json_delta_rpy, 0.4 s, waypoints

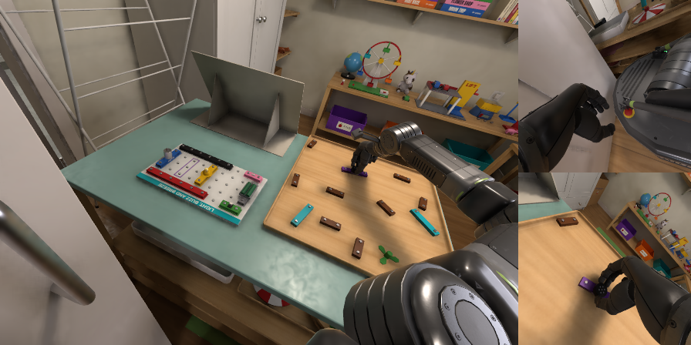R 280 -776 792, 0 0 -100, 56 -83 0, 25, tips 15 24 124, 24 64 125, 6 64 126, -10 40 66, -22 39 59. L 23 255 439, 5 -16 -99, -84 53 -13, 31, tips 15 -23 124, 21 -70 126, 4 -70 125, -12 -71 122, -28 -73 109. Base. Head -45 34. Camera 150 -65 1246, 47 -58 -66, -69 -71 14

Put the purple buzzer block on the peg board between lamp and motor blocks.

{"right": {"position": {"x": 0.0, "y": 0.0, "z": -0.2}, "rotation": {"roll": 0.0, "pitch": -0.1, "yaw": 0.6}, "grip": 0.07, "thumb": {"thumb_x": 1.5, "thumb_y": 18.3, "thumb_z": -4.8}, "index": {"index_x": -1.0, "index_y": -9.0, "index_z": -2.2}, "middle": {"middle_x": 0.0, "middle_y": -5.2, "middle_z": -3.4}, "ring": {"ring_x": 0.0, "ring_y": 0.0, "ring_z": -3.8}, "little": {"little_x": 1.0, "little_y": 0.0, "little_z": -3.0}}, "left": {"position": {"x": 0.5, "y": 0.3, "z": -0.2}, "rotation": {"roll": -0.1, "pitch": 0.0, "yaw": 0.0}, "grip": 0.32, "thumb": {"thumb_x": 0.0, "thumb_y": 0.4, "thumb_z": 0.0}, "index": {"index_x": 0.0, "index_y": -0.2, "index_z": 0.0}, "middle": {"middle_x": 0.0, "middle_y": -0.3, "middle_z": 0.0}, "little": {"little_x": 0.2, "little_y": -0.5, "little_z": -0.1}}, "base": {"forward": 0.0, "left": 0.1, "turn_left": 0.0}, "head": {"pan": 0.5, "tilt": -0.2}}
